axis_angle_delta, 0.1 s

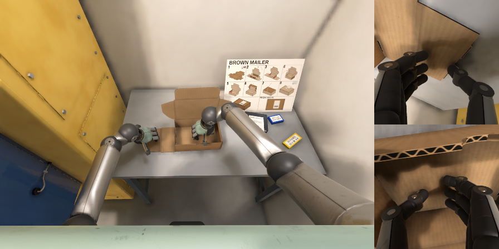R 608 -76 874, 22 9 -97, -3 100 9, 26, tips 0 -23 145, 23 19 146, 0 21 146, -23 21 147. L 584 194 877, 44 -16 -89, -26 92 -30, 32, tips 0 28 146, 23 -22 147, 0 -22 147, -23 -22 147. Base. Head 0 54. Camera 120 1 1644, 58 0 -81, 0 -100 0

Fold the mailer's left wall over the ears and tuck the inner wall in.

right position: -0.1 -0.1 -1.5; rotation: -0.78 -0.56 -0.28 1.1; gripper: 2.6; thumb: 0.0 0.1 0.0; index: 0.0 1.6 0.5; middle: 0.0 0.0 0.0; ring: 0.0 0.0 0.0
left position: 0.1 -1.2 -0.2; rotation: -0.77 0.48 -0.42 0.7; gripper: 2.2; thumb: 0.0 -0.2 -0.1; index: 0.0 0.0 0.0; middle: 0.0 0.0 0.0; ring: 0.0 0.0 0.0
base: 0.0 0.0 0.0
head: -0.1 0.0
